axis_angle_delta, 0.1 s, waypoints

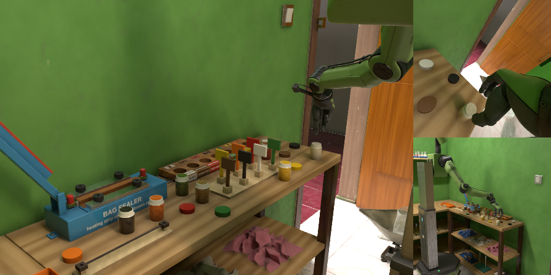R 457 -566 911, 0 0 -100, 29 -96 0, 50, tips 15 14 124, 24 79 125, 6 79 125, -10 40 67. Base. Camera -227 704 1320, 66 -68 -30, -71 -70 1

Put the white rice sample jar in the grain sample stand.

position: 0.0 0.0 -2.2; rotation: -0.95 -0.32 0.06 0.1; gripper: 5.0; thumb: 0.0 0.0 0.0; index: 0.0 0.0 0.0; middle: 0.0 -0.1 0.0; ring: 0.0 0.0 -0.1
